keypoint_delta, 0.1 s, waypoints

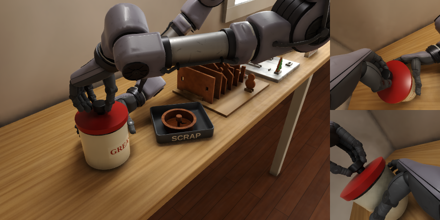R -160 435 546, -6 28 -96, -100 0 6, 96, tips 15 -25 117, 27 118 116, 5 120 117, -17 119 114, -42 114 95. L -156 339 528, 0 100 0, 90 0 -43, 27, tips 15 -27 124, 22 -69 125, 5 -69 126, -12 -63 121, -32 -64 109. Base. Camera 1321, 0 56 83, 100 1 0

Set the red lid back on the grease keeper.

R500500500t500500500i500500500m500500500r500500500l500500499 L500501500487500506513500494t503477493i499515496m500510497r500499500l500499500 B500500500
